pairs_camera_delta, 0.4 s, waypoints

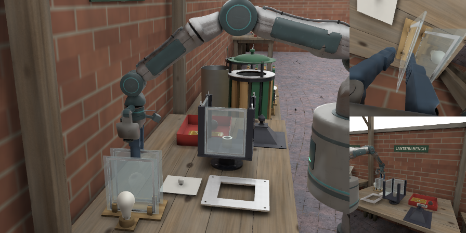R -130 132 1295, 0 96 28, -16 28 -95, 30. Base. Camera 684, -1 -96 -29

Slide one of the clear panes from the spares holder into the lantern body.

position x=+2 y=-2 z=+10 | base forward=+0 left=+0 turn_left=+0.0
